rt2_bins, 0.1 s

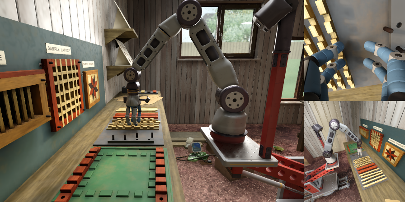R 761 -77 926, 0 0 -100, 20 98 0, 35, tips 18 -25 147, 18 26 147, -18 25 147, -18 -26 147. Camera 657 808 1245, 1 -97 -23, -100 -1 0

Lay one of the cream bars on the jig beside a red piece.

0 131 120 128 129 129 139 184 128 128 128 128 128 128 128 128 128 128 128 128
